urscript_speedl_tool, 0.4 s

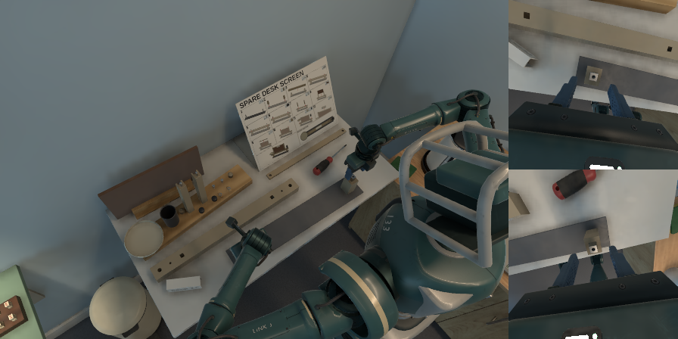R 356 1082 635, -1 100 0, 84 1 54, 57. L -28 1085 365, -17 95 27, 84 0 55, 57. Base. Camera 1220, 0 86 51, 100 0 0

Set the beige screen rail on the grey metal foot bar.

speedl(in_tool([0.000, 0.001, -0.009, 0.00, 0.00, 1.68]), a=5) # right
rq_move(122) # right
speedl(in_tool([0.000, 0.002, -0.010, 0.01, 0.01, -1.67]), a=5) # left
rq_move(122) # left
set_base([0.000, 0.000, 0.000])
